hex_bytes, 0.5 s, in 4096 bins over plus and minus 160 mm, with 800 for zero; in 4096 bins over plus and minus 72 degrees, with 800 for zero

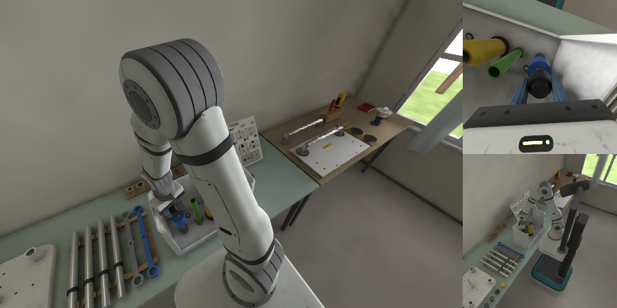R -227 633 319, -1 100 0, -60 0 -80, 41. Base. Head -32 45. Camera 848, 0 71 71, 100 0 0

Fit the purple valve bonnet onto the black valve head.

8057E84E98008008006AA800800800800800
